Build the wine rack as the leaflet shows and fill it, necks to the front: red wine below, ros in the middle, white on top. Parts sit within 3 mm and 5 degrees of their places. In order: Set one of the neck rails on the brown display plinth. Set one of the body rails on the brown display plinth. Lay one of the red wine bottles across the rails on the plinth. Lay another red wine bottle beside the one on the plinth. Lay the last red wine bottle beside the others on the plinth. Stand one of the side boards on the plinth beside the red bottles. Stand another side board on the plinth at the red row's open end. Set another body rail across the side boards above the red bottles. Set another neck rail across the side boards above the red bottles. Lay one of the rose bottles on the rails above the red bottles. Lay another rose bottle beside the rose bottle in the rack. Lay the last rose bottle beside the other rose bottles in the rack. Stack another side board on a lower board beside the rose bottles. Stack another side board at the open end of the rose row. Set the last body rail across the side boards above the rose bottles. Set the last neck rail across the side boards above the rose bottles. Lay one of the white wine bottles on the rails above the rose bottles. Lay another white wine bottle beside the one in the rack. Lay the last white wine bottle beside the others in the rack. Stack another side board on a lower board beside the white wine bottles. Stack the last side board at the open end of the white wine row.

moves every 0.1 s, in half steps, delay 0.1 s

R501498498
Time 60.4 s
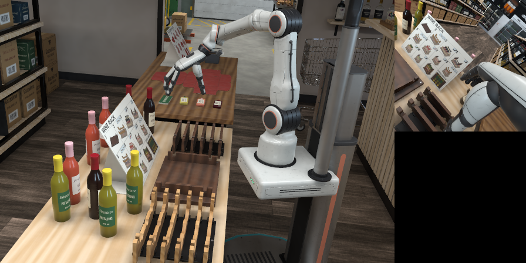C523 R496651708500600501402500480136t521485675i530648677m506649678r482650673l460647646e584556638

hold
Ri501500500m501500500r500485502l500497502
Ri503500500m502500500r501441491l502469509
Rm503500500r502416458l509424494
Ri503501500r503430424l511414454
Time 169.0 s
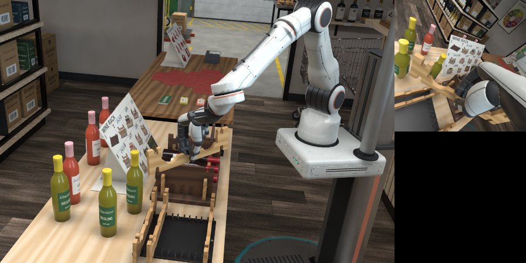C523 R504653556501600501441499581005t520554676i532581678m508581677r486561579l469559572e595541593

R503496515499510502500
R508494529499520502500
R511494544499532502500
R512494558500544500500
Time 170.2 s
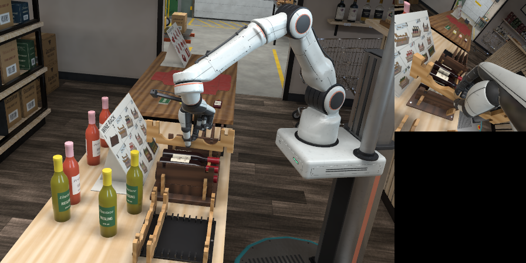C523 R502655585501600501529499596005t520554676i532581678m508581677r486561579l469559572e581547596

R476512560500554500500
R476508560500554500500
R478508560500554500500
R478510560497554501500
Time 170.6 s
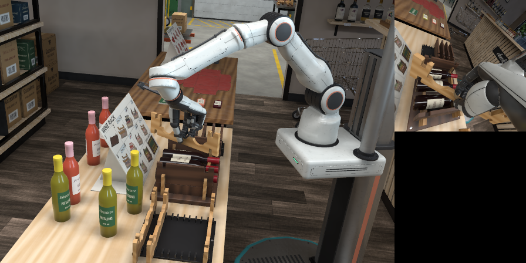C523 R496658598501600501567499575005t520554676i532581678m508581677r486561579l469559572e569555601

R477510562497554501500
R474510563500554500500
R475512561500554500500
R476512560503554499500
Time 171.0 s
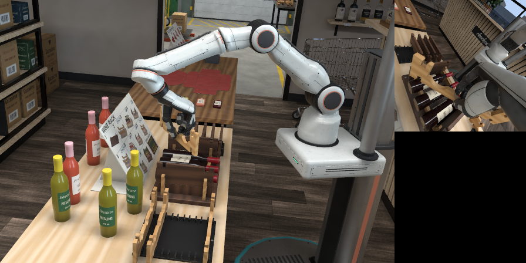C523 R490660611501600500592499540005t520554676i532581678m508581677r486561579l469559572e559563609

R479512554504552497500
R480516551504550497500
R484528544505542498500
R490538533505532498500
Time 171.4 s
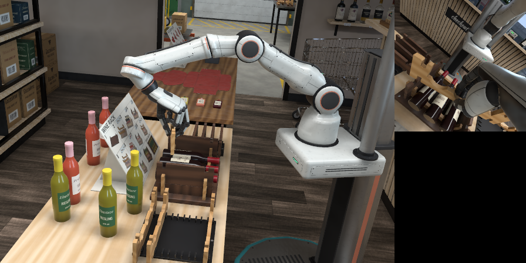C523 R485664623504600502600496501005t520554676i532581678m508581677r486561579l469559572e550575619

R495542518503520499500
R499536506
R500518500
hold
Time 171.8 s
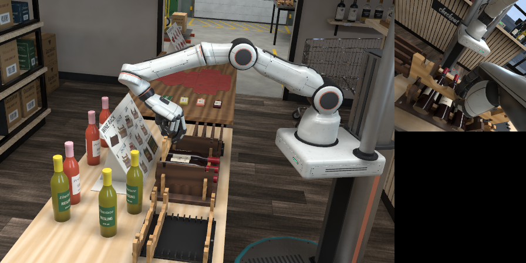C523 R484673626506600503599494488005t520554676i532581678m508581677r486561579l469559572e546583623

R503496499
hold
hold
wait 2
R503498499
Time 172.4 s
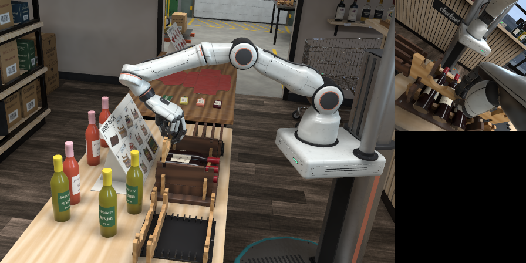C523 R484673626505600503599495489005t520554676i532581678m508581677r486561579l469559572e547582623

R504498497
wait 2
R504498502
hold
R501504503
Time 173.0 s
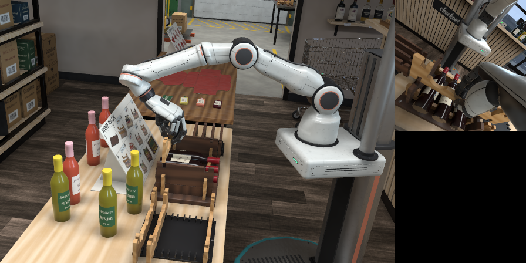C523 R484673626505600503599495489005t520554676i532581678m508581677r486561579l469559572e547582623

R500516504499500497500
R502526505
R502524505
R502520501
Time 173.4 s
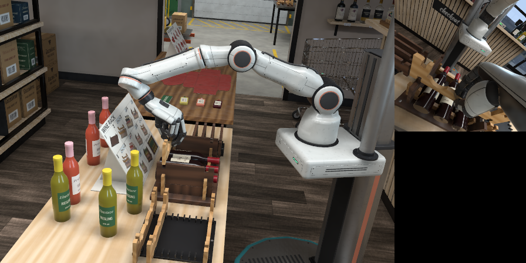C523 R484677627507600503599494489005t520554676i532581678m508581677r486561579l469559572e545585623

R502518501
R502520501
R502520501
R503520499
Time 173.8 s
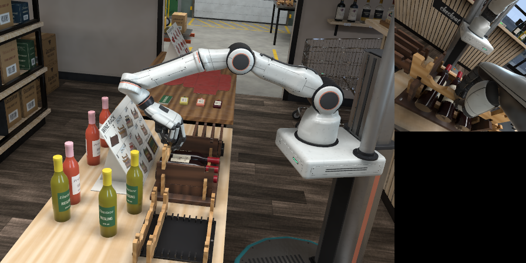C523 R484682627507600503599494489005t520554676i532581678m508581677r486561579l469559572e545587623

R502518501
R502520501
R502518501
R502514501
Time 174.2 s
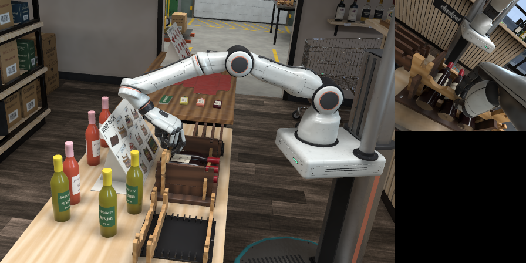C523 R484687627507600503599494489005t520554676i532581678m508581677r486561579l469559572e544590623

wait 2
Rt503528489i498483494m499486494
Rt501510497i500494498m500495498
Rt500499500i500501500m500501500
Rt500499500i499501500
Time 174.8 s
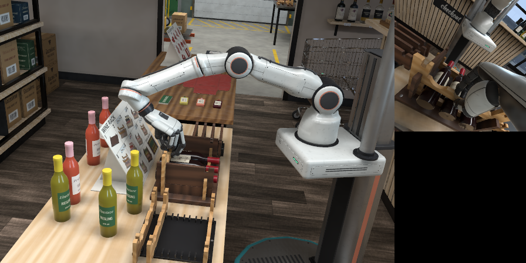C523 R484688627506600503599494489006t520554676i534581679m508582677r486561579l469559572e543591623

Rt500498500i499502500m500502500
Rt500498500i499502500m500502500
Rt500494500i500506500m500506500r500499502l500499502
R503498499t501493500i500505499m500506500
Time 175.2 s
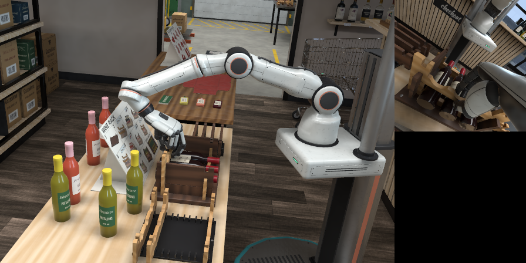C523 R484689627507600503599494489012t520551676i532584679m508584677r486561579l469559572e543591623

Rt501495500i501503499m500503500r500497508l501497507
Rm501499500r500498506l501498504
R502494501l501498507
R502480501r500500503l501499506
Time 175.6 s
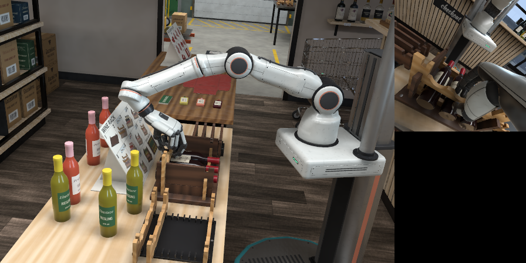C523 R484689627506600503599494489022t521545676i533588678m509589677r486558586l469556578e543591623

R503462499t500501500i500499500r500499507l501499506
R502450496499496502500t501503500r500499505l501500503
R499446493501490503500t500501500r500500504
R492454485502476505500t500504499i500499500m499498500r500500501l500500499
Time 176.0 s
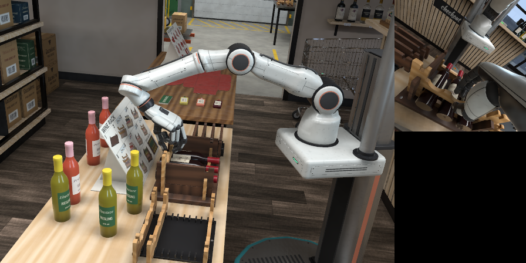C523 R484682626506600502599495490020t521546676i533587678m509588677r486557593l470555584e545587623

R488466476503462508500t500499500m500499500l501500500
R483476468504452509500l500500501
R480482465506450510500l500500501
R479486462506448510500
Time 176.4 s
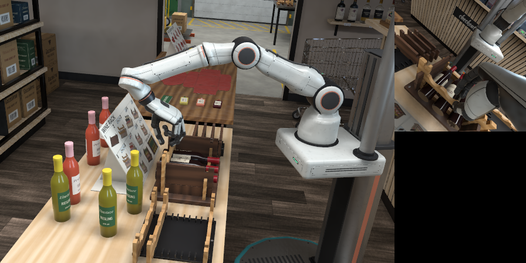C523 R480674622499600504599501517018t521547676i533587678m509587677r486557594l470555585e548580616

R477488461507448508500i500501500
R475488462507448508500
R476490460506446505500
R477488458506448505500
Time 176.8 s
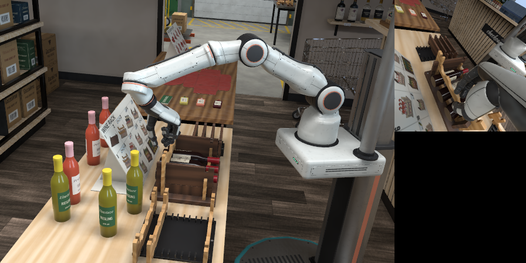C523 R474671613490599507584505554019t521546676i533587678m509587677r486557594l469555585e552575607

R477490457508448506500
R480488456507448504500
R484488453506446501500
R488488453504446500500
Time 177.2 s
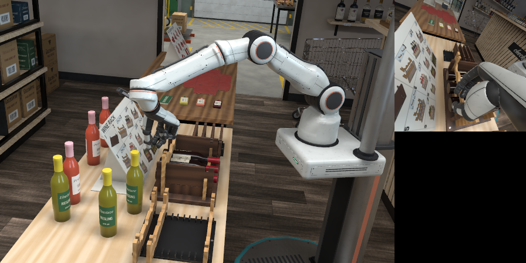C523 R469669603485599506555503584020t521546676i533587678m509587677r486557594l469555585e557570599

R494488452503446499500
R501486451503448499500
R507486447501448498500
R513486444500446496500
